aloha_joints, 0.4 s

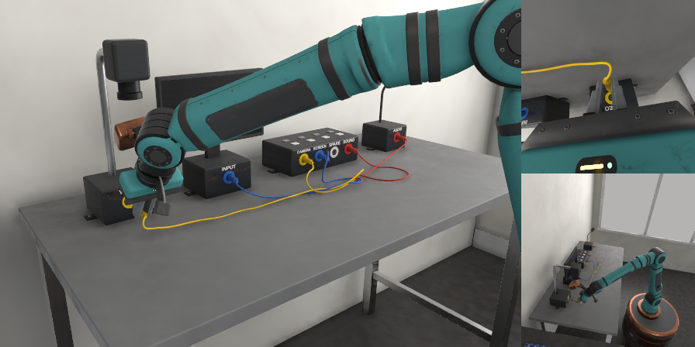R joints -34 13 101 -31 40 53, 768 395 851, 59 0 -81, -1 100 0, 12. Camera -95 719 1235, 77 -56 -32, -59 -81 -1
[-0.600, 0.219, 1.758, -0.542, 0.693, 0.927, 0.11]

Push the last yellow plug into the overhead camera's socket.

[-0.580, 0.239, 1.727, -0.525, 0.693, 0.894, 0.00]
